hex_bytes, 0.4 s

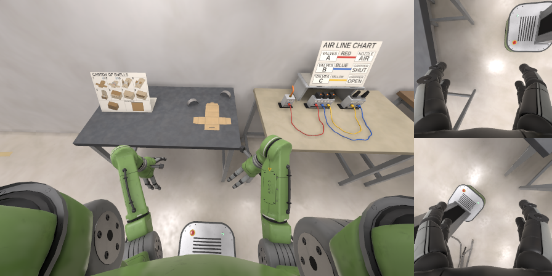R 169 629 248, -20 98 6, 77 12 63, 126, tips 18 -74 147, 18 74 147, -18 74 147, -18 -74 147. L -250 690 276, 18 97 16, -5 17 -98, 126, tips 18 74 147, 18 -74 147, -18 -74 147, -18 74 147. Base. Head 2 54. Camera 827, 0 81 59, 100 0 0

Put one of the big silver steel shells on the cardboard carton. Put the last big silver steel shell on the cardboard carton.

7E57F37F480080080000080080080080080080080080080080080080080C8197F180080080000080080080080080080080080080080080080087A829800800800
